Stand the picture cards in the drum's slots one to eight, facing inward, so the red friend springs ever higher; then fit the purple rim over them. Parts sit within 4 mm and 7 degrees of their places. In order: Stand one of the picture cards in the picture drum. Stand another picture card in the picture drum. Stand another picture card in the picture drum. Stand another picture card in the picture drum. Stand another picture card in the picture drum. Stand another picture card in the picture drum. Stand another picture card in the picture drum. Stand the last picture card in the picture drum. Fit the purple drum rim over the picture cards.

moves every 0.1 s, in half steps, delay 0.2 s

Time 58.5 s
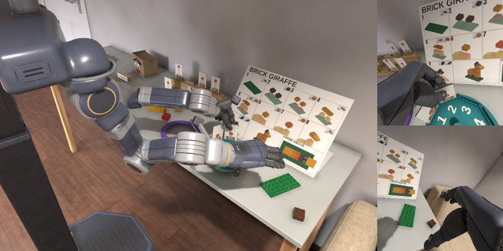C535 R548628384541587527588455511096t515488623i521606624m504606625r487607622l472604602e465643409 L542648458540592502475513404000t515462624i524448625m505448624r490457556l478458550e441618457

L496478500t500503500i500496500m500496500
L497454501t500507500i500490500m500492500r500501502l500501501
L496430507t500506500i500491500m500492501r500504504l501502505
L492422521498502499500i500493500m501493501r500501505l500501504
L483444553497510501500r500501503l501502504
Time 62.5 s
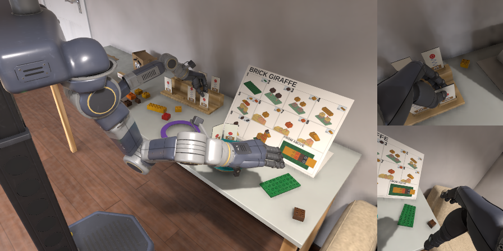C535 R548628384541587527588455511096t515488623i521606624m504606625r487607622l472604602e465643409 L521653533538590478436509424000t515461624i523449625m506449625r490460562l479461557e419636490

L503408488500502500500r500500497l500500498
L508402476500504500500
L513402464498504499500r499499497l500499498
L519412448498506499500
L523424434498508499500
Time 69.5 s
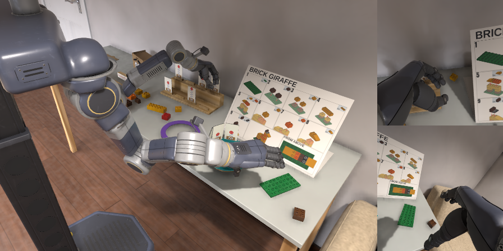C535 R548628384541587527588455511096t515488623i521606624m504606625r487607622l472604602e466643409 L529632519544588485451510414020t515471624i523436625m507436625r490460566l479461559e428631485

L473500611498512499500
L474500609499514497500
L473500606499514497500
L475500600500512500500
L479500582500510500500
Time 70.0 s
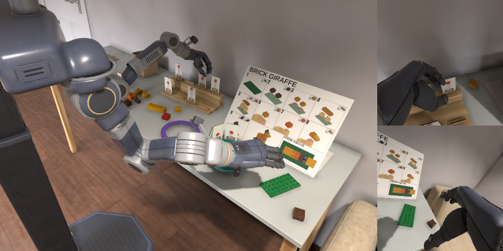C535 R548628384541587527588455511096t515488623i521606624m504606625r487607622l472604602e466643409 L522632549543587478440509420020t515471624i523436625m507436625r490460566l479461559e427626499

L485500557500508500500
L491498530
hold
hold
hold
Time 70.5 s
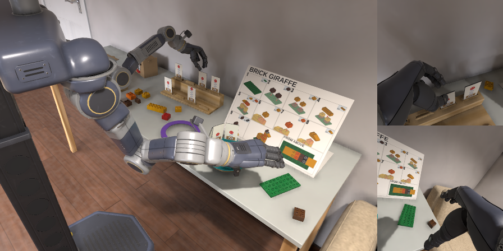C535 R548628384541587527588455511096t515488623i521606624m504606625r487607622l472604602e466643409 L519632562541588475435509424020t515471624i523436625m507436625r490460566l479461559e428621507

hold
hold
L499500497
hold
hold
hold
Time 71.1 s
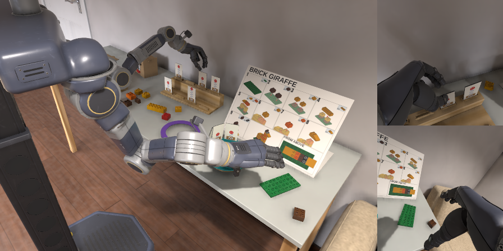C535 R548628384541587527588455511096t515488623i521606624m504606625r487607622l472604602e466643409 L519633562541588475436509424020t515471624i523436625m507436625r490460566l479461559e428621507

L498518499t500495500i500504500m499505500
L498538499
L498540499t500495500i500504500m500505500
L498532499t500496500i500504500m500505500
L498520499t500496500i500504500m500505500
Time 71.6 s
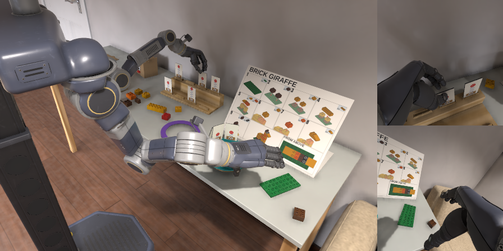C535 R548628384541587527588455511096t515488623i521606624m504606625r487607622l472604602e466643409 L519639562541588475436508424011t515466624i523440625m506440625r490460566l479461559e427623506

L498510499t500496500i500504500m500506500
Lt500496500i500504500m500506500
Lt500496500i500504500
Lt500501500i500505500m500501499
Lt500496498i500501499m500503498
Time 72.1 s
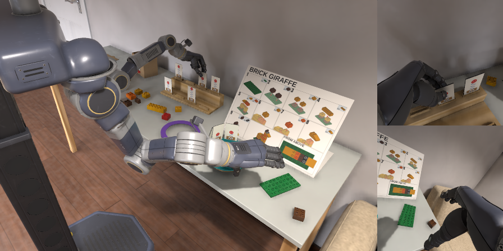C535 R548628384541587527588455511096t515488623i521606624m504606625r487607622l472604602e466643409 L520642562541588475436509424000t515462625i524446625m506447626r490460566l479461559e426624505

Lt501489496i499503498m499506497r500499498l500499498
Lt502482493i498504497m499508496r500500497l501500497
L497496501t502482493i498506497m499508496l501500497
L497476501r500500497l501499497
L498452499t502484494i499507498m500509496r500500497l501500498
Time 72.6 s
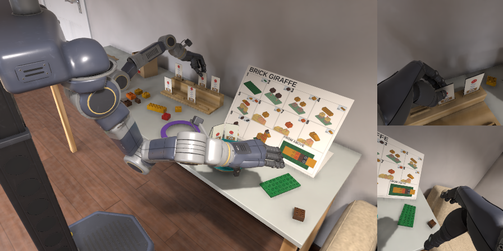C535 R548628384541587527588455511096t515488623i521606624m504606625r487607622l472604602e466643409 L520642562541588475436509424000t515460624i523447625m506448625r490460563l479461557e426624505

L498424499l500500498
L499406494r500500497l500500498
L503404476498502499500
L512414451498506499500t501484494r500499497l500499498
L522442427498508499500
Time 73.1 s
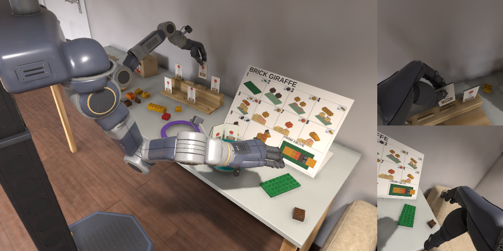C535 R548628384541587527588455511096t515488623i521606624m504606625r487607622l472604602e466643409 L520622560542587475435509424000t516460624i523447625m508448626r491460559l479460554e430618508

L528470407498508499500
L531492399498510499500r499499499l500499499
L532498397498510499500
L529498398497510498500
L529498398497510498500r500499499l500499499
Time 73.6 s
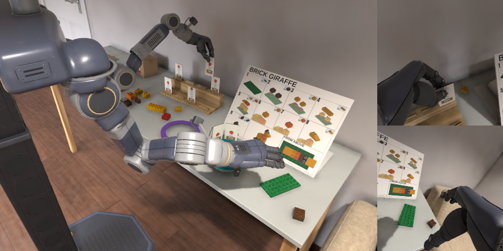C535 R548628384541587527588455511096t515488623i521606624m504606625r487607622l472604602e466643409 L528614536540587470430508429000t515460624i523447625m508448626r490459557l478459552e434619500

L531498399498510499500
L531500399497510501500
L529500398497510498500
L529498398497510498500
L531498399498510499500
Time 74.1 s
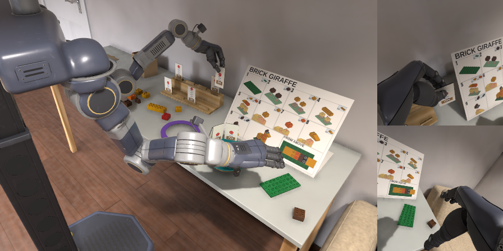C535 R548628384541587527588455511096t515488623i521606624m504606625r487607622l472604602e466643409 L536614508538585465424507436000t515460624i523447625m508448626r490458556l478458551e437621490

L531498399498510499500
L529498398497510498500
L528498399497510498500
L530498400498510499500
L530498400498510499500
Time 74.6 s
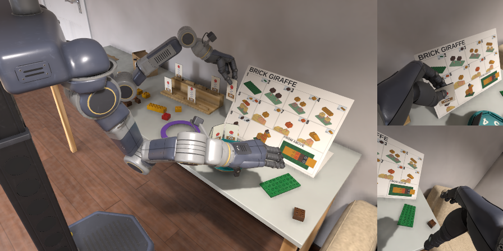C535 R548628384541587527588455511096t515488623i521606624m504606625r487607622l472604602e466643409 L545614480535584459418507443000t515460624i523447625m508448626r490458556l478458551e441619480

L530506400497508498500
L527518404497508498500
L521546421498508499500
L514572447499506497500
L505590477
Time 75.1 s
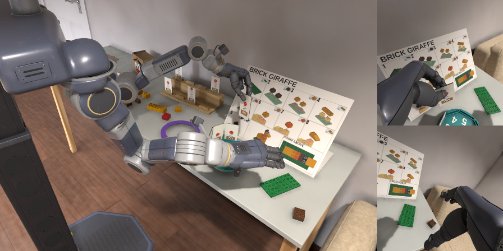C535 R548628384541587527588455511096t515488623i521606624m504606625r487607622l472604602e466643409 L553619454532583455413506450000t515460624i523447625m508448626r490458556l478458551e444616471

L498592499498502499500
L495576508
L494556510500500500500
L495528504
hold
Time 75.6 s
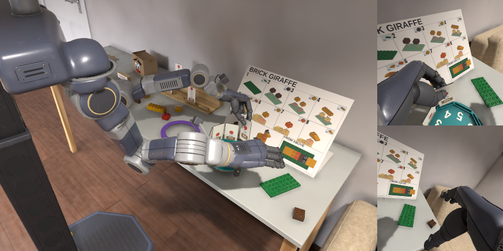C535 R548628384541587527588455511096t515488623i521606624m504606625r487607622l472604602e465643409 L554641452532583454413507452000t515460624i523447625m508448626r490458556l478458551e439623470

L497496501
hold
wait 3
L497496501i499506497m498509495r500499499
hold
hold
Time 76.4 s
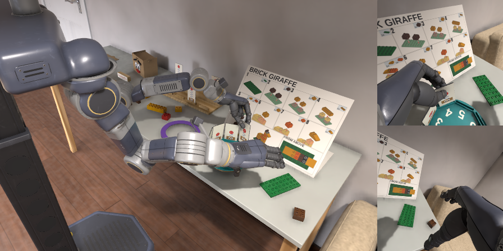C535 R548628384541587527588455511096t515488623i521606624m504606625r487607622l472604602e466643409 L554642452532583454413507452000t515460624i523447625m507448626r490458556l478458551e439623470

hold
L496506500504506493500
L494512501510512488500
L493516503508506491500
L492514505502496497500
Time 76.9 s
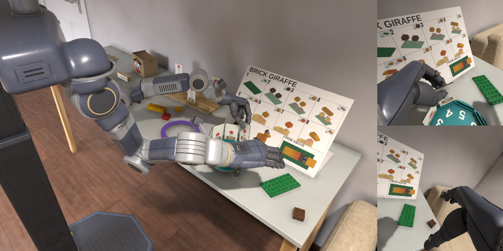C535 R548628384541587527588455511096t515488623i521606624m504606625r487607622l472604602e466643409 L554643452533583456411512456000t515460624i524447625m507449625r490457555l478458551e437625471

L494514501503492499500
L496512500505490503500
L494506498508486505500
L490502501510480504500
L485500505508472503500
